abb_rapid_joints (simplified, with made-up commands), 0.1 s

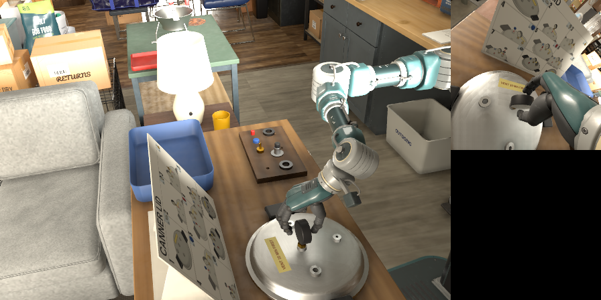R joints 90 13 -93 85 54 -92 98, 620 43 104, 0 0 -100, 90 -43 0, 42, tips 12 18 124, 20 74 125, 7 76 125, -10 41 60, -22 40 54. Torso joints 616. Base. Camera 988 662 829, -25 -79 -57, -94 34 -6
MoveAbsJ [90.2,13.1,-93.0,84.8,53.5,-91.8,97.6], v10, fine, tool0;
g_MoveTo 42.1;
Set_thumb [12.5,17.6,123.8];
Set_index [20.2,73.9,125.2];
Set_middle [7.0,75.6,125.5];
Set_ring [-9.8,41.3,60.4];
Set_little [-21.8,40.3,54.3];
Set_torso [616.3];
Set_base [0.0,0.0,0.0];

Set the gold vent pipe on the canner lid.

MoveAbsJ [93.4,13.0,-93.0,84.7,56.5,-92.4,96.9], v150, fine, tool0;
g_MoveTo 50.4;
Set_thumb [14.0,14.1,124.7];
Set_index [23.3,78.9,125.2];
Set_middle [6.9,79.8,125.8];
Set_ring [-9.8,42.3,63.4];
Set_little [-22.0,39.9,56.9];
